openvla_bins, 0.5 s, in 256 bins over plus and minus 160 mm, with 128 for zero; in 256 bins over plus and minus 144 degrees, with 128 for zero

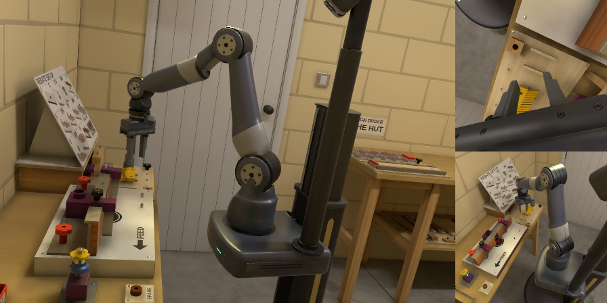R -305 10 1355, -14 96 26, -62 12 -77, 40. Base. Camera 542, 15 -95 -26

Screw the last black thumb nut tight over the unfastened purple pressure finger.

127 122 213 131 111 123 93 128 128 128
